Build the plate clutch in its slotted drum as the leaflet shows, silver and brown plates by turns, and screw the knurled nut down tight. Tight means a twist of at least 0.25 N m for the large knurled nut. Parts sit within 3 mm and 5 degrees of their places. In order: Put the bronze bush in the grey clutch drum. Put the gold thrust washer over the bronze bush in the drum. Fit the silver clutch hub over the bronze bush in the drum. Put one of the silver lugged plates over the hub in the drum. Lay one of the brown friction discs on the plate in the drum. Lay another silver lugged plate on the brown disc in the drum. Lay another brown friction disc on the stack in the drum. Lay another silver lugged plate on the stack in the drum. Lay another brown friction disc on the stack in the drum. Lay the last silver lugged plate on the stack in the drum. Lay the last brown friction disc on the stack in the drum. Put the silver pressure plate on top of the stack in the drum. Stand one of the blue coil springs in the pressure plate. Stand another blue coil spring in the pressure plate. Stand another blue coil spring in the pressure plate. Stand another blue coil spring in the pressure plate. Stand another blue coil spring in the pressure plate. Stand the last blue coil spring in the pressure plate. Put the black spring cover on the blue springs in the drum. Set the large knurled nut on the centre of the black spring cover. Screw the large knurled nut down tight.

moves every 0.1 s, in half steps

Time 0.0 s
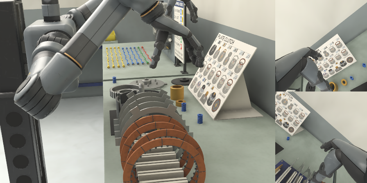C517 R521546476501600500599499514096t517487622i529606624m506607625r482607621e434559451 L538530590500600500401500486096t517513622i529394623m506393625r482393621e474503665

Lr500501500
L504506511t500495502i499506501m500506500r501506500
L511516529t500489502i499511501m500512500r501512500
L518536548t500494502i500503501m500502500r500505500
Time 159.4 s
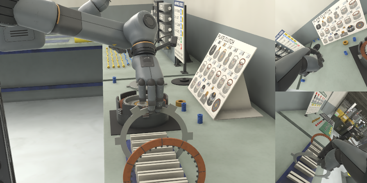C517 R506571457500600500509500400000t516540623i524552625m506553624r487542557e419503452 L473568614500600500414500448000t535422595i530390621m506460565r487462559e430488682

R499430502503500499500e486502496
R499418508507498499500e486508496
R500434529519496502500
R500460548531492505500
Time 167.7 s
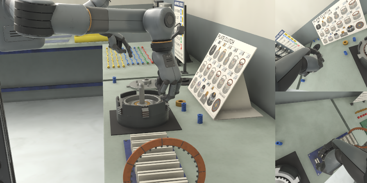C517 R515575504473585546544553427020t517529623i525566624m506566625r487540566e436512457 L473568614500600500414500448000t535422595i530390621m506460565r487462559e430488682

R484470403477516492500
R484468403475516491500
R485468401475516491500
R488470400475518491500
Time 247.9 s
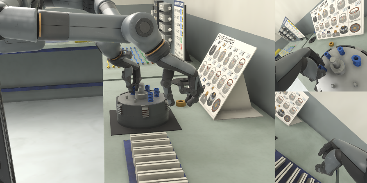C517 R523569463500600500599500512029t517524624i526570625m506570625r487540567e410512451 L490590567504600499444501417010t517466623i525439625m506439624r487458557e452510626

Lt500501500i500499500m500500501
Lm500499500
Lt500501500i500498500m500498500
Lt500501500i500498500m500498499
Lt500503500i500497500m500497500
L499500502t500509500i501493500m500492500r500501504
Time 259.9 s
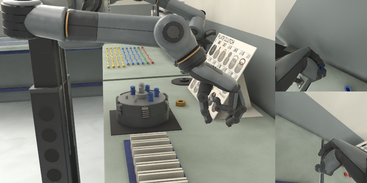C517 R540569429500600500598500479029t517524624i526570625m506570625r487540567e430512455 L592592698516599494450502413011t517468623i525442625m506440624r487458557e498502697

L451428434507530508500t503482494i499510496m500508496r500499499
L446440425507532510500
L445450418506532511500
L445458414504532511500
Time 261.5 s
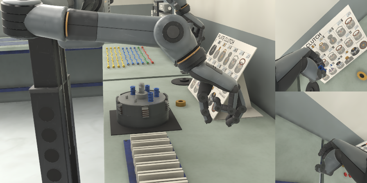C517 R540569429500600500598500479029t517524624i526570625m506570625r487540567e430512455 L556559620485599501401485497011t517468623i525441625m506440624r486457556e496486696

L474478398492536507500t502485495i499509497m500507497
L469482398490536507500t502487496i499508497m500506497
L462490399491534505500
L454496402489534504500t502488497m500505498
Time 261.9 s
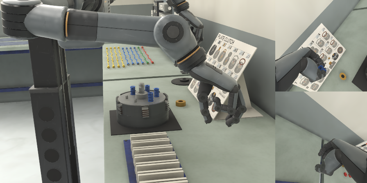C517 R540569429500600500598500479029t517524624i526570625m506570625r487540567e430512455 L549555598481598501405481524010t517468623i525441625m506440624r486457556e507487688

L443502406488534503500t502487496m500506498e539510467
L436508414488534503500t502485495i499509497e536510464
L430514418488534501500t503483494m500508497
L425518422489532500500t503482494
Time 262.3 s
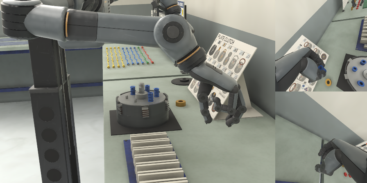C517 R540569429500600500598500479029t517524624i526570625m506570625r487540567e430512455 L533557576478598498417483553010t517467623i525441625m506440624r486457556e516490680

L424522426489532500500i499510496m500508496
L422526430487530499500
L420530433487530499500
L420534435488530497500
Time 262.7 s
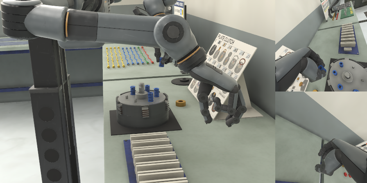C517 R540569429500600500598500479029t517524624i526570625m506570625r487540567e430512455 L516563561479598495431489572010t517467623i525441625m506440624r486457556e524496670

L419538437488528497500
L420544440490526498500
L424552446491526496500
L429562453491524496500
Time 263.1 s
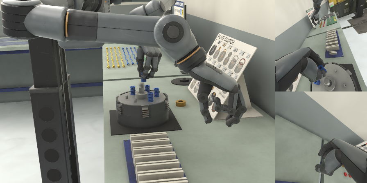C517 R540569429500600500598500479029t517524624i526570625m506570625r487540567e430512455 L499574548480598493447496585010t517467623i525441625m506440624r486457556e530506655

L446562465491520496500
L467554481493516497500
L487538494
L496518498498502499500
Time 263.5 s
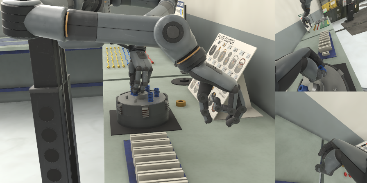C517 R540569429500600500598500479029t517524624i526570625m506570625r487540567e430512455 L493584544481598491455500589010t517467623i525441625m506440624r486457556e531515648

Lt502486495i499509497m500507497
Lt502488497i499507498m500505498
hold
hold
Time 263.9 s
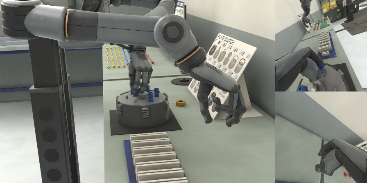C517 R540569429500600500598500479029t517524624i526570625m506570625r487540567e430512455 L493584544481598490455500589011t517468623i525441625m506440624r486457556e531515648

hold
hold
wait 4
L502490501
L500482500
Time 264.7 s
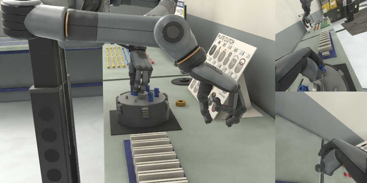C517 R540569429500600500598500479029t517524624i526570625m506570625r487540567e430512455 L493583544481598490455500589011t517468624i525441625m506440624r486457556e531515648

L500486500
hold
hold
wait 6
L499490502
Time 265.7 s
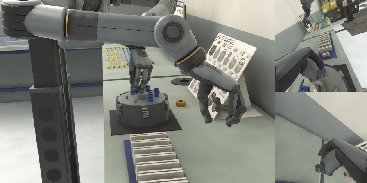C517 R540569429500600500598500479029t517524624i526570625m506570625r487540567e430512455 L493582544481598490455500589011t517468624i525441625m506440624r486457556e531514648

L499480502
L500486500
hold
hold
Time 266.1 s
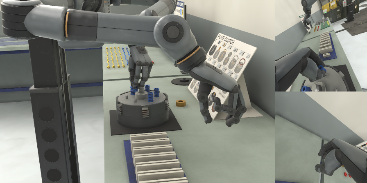C517 R540569429500600500598500479029t517524624i526570625m506570625r487540567e430512455 L493579544481598490455500589011t517468624i525441625m506440624r486457556e531512648

hold
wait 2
L498500499501500498500
hold
hold
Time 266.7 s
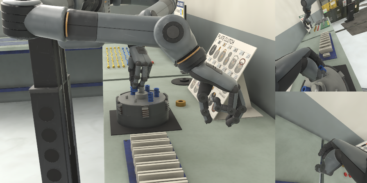C517 R540569429500600500598500479029t517524624i526570625m506570625r487540567e430512455 L493579544482598491455500589011t517468624i525441625m506440624r486457556e531512648

hold
Le503486497
Le507470490
Le508462486
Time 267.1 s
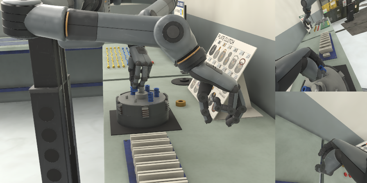C517 R540569429500600500598500479029t517524624i526570625m506570625r487540567e430511455 L493580544482598491455500589011t517468624i525441625m506440624r486457556e532509646

L500498500e507462485
L499488502e504464491
L499482502e502474496
L499488502e501492503
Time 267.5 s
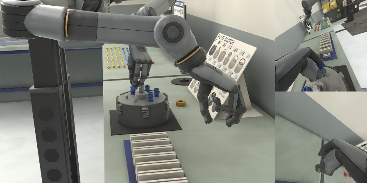C517 R540569429500600500598500479029t517524624i526570625m506570625r487540567e430512455 L492577544482598491455500589011t517468624i525441625m506440624r486457556e533502644

L502496501
hold
hold
hold
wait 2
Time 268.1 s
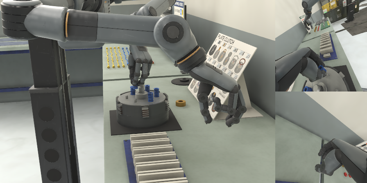C517 R540569429500600500598500479029t517524624i526570625m506570625r487540567e430512455 L493577544482598491455500589011t517468624i525441625m506440624r486457556e533502645

hold
hold
L498488499
L498480499
L499486502
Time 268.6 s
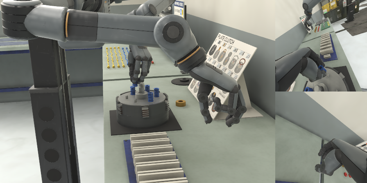C517 R540569429500600500598500479029t517524624i526570625m506570625r487540567e430512455 L493574544482598491455500589011t517468624i525441625m506440624r486457556e533501645

hold
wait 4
L500500500
hold
hold
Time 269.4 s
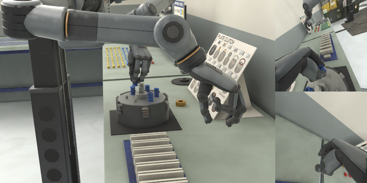C517 R540569429500600500598500479029t517524624i526570625m506570625r487540567e430512455 L493574544482598491455500589011t517468624i525441625m506440624r486457556e533501645

L500512500500508500500
L498526499499516497500
L498534499499520497500
L498534499499520497500
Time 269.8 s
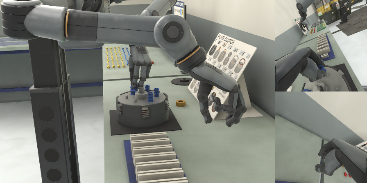C517 R540569429500600500598500479029t517524624i526570625m506570625r487540567e430512455 L492580544482598493466501594011t517468624i525441625m506440624r486457556e533501644

L498530499499518497500
L500526500499516497500
L499516502500510500500
L500504500
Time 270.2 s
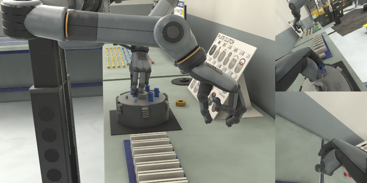C517 R540569429500600500598500479029t517524624i526570625m506570625r487540567e430512455 L492585544483598494475502597011t517468624i525441625m506440624r486457556e533502642

hold
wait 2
L500502500
L500506500503500499500
L498510499504500500500
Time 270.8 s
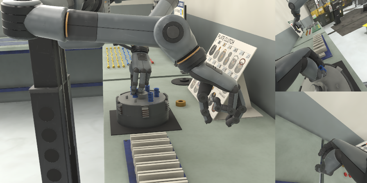C517 R540569429500600500598500479029t517524624i526570625m506570625r487540567e430512455 L492585543483598495475501597011t517468624i525441625m506440624r486457556e533502642

L500510500
L500510500
L499510502
L499512502
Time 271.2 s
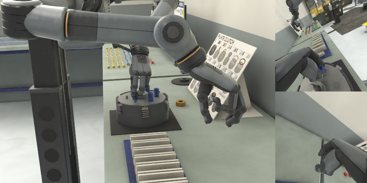C517 R540569429500600500598500479029t517524624i526570625m506570625r487540567e430512455 L492588543483598496475500597011t517468624i525441625m506440624r486457556e533503641

L500512500
L500510500
L500510500
L499508502
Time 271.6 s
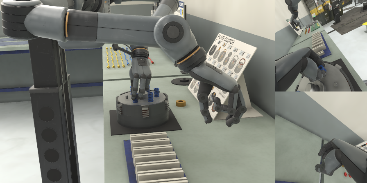C517 R540569429500600500598500479029t517524624i526570625m506570625r487540567e430512455 L492590543483598496475500597011t517468624i525441625m506440624r486457556e533505640

L499504502
Lt502485495i499508497
Lt502484494i499509497m500507497
L500500500t502482494i499510497m500508497
hold
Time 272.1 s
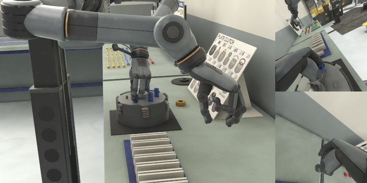C517 R540569429500600500598500479029t517524624i526570625m506570625r487540567e430512455 L492590543483598496475500597010t517467623i525441625m506440624r486457556e533505640

hold
hold
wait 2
Lt502487497i500507498m500505498
Lt501496499i500502499m500502499
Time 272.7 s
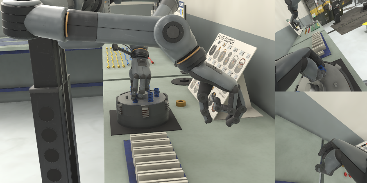C517 R540569429500600500598500479029t517524624i526570625m506570625r487540567e430512455 L492590543483598496475500597010t516468623i525442625m506440624r486457556e533505640

Lt500501500i500499500m500499500
Li500499500m500499500
Lt500501500i500498500m500498500
Lt500502500i500498500m500497500
Lt500506500i501492500m500493500r500501502
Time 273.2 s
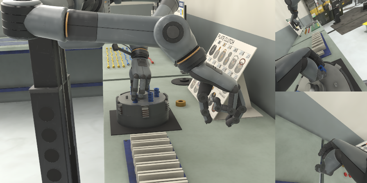C517 R540569429500600500598500479029t517524624i526570625m506570625r487540567e430512455 L492590543483598496475500597016t516470624i525439625m506437624r486457556e533505640

Lt500509500i501490500m500492500r500501505
Lt500505500m500495500r500501505
Lr500501506
Lr500501505
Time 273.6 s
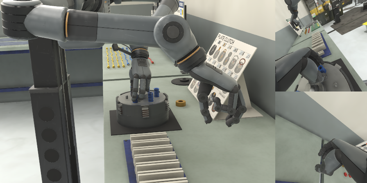C517 R540569429500600500598500479029t517524624i526570625m506570625r487540567e430512455 L492590543483598496475500597031t516477624i526429625m506430624r487459562e533505640

Lr500501504
L502492501t501500500
L502466501r500500501
L504440506500498500500r500500501
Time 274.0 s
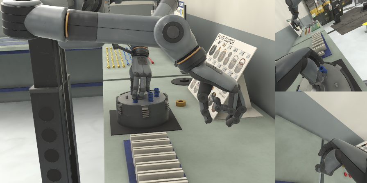C517 R540569429500600500598500479029t517524624i526570625m506570625r487540567e430512455 L492587543483598496475500597031t517477624i526429625m506430624r487460566e533503641

L520432524504492502500
L541440545509486504500
L558458566513480506500
L568476579515476505500
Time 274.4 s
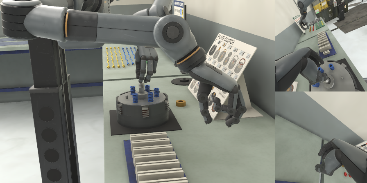C517 R540569429500600500598500479029t517524624i526570625m506570625r487540567e430512455 L498575550482598499468495595031t517477624i526429625m506430624r487460567e530489652

L569488586518472504500
L566494587519470502500
L566498587519468502500
L565500589520468500500
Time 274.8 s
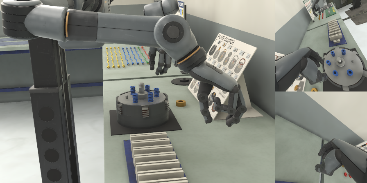C517 R540569429500600500598500479029t517524624i526570625m506570625r487540567e430512455 L515573571479597507446482582031t517477624i526429625m506430624r487460567e523482668

L562502592520468500500
L558504594519468497500
L553504596518466495500
L550506599514466493500e451486546
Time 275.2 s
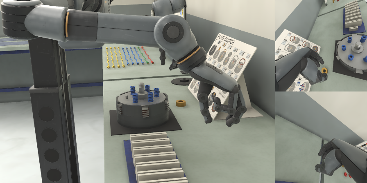C517 R540569429500600500598500479029t517524624i526570625m506570625r487540567e430512455 L528573592477596514427473563031t517477624i526429625m506430624r487460567e513480680

L545508599512466492500
L542508602510466492500
L539510603507466490500
L536512604505466489500
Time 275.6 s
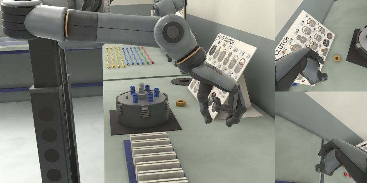C517 R540569429500600500598500479029t517524624i526570625m506570625r487540567e430512455 L537575614480597515412475541031t517477624i526429625m506430624r487460567e500479691

L534514605501466487500
L532516604498466486500
L535516603496466485500
L537518602493468486500
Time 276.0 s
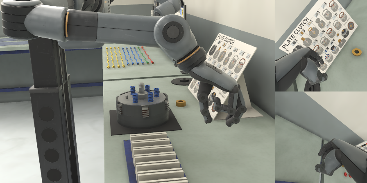C517 R540569429500600500598500479029t517524624i526570625m506570625r487540567e430512455 L544578634485598510403483520031t517477624i526429625m506430624r487460567e484481700

L543522600491468487500
L549524597488468488500
L558526590488470488500
L567528585486470487500e514504498
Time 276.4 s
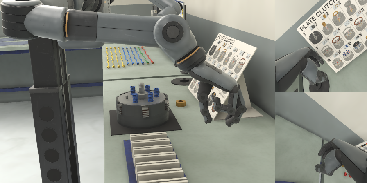C517 R540569429500600500598500479029t517524624i526570625m506570625r487540567e430512455 L556583657494600498400494494031t517477624i526429625m506430624r487460567e477483703

L576530576485472489500
L582532566484474491500
L586536558484474493500
L589538551485476493500
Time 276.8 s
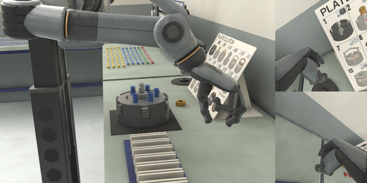C517 R540569429500600500598500479029t517524624i526570625m506570625r487540567e430512455 L572589671502599487403498476031t517477624i526429625m506430624r487460567e486486700

L590544543490484493500
L585548536495490496500
L564550524
L541544512
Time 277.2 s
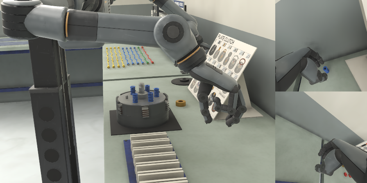C517 R540569429500600500598500479029t517524624i526570625m506570625r487540567e430512455 L591601679506598480406499466031t517477624i526429625m506430624r487460567e500496695

L518524504
L506506501
hold
hold
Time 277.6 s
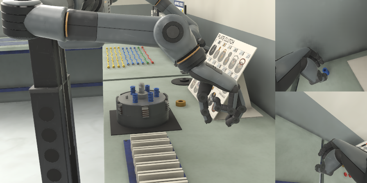C517 R540569429500600500598500479029t517524624i526570625m506570625r487540567e430512455 L594604680507598481406500466031t517477624i526429625m506430624r487460567e502499694

hold
L503520497
L504536495
L503540497
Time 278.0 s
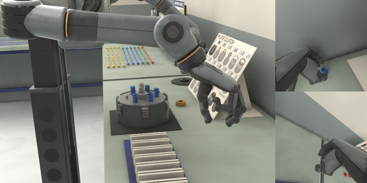C517 R540569429500600500598500479029t517524624i526570625m506570625r487540567e430512455 L594606680507598481406500466031t517477624i526429625m506430624r487460567e504502693

L503530499501500498500
L500518500
hold
hold
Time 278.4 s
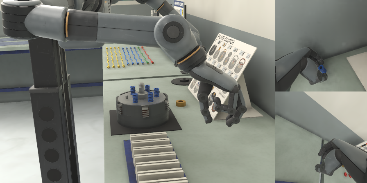C517 R540569429500600500598500479029t517524624i526570625m506570625r487540567e430512455 L594612680507598481406500466031t517477624i526429625m506430624r487460567e505504692

hold
hold
Lt500497500i500505499m500502500
Lt500495500i499507499m500505500
Lt500495500
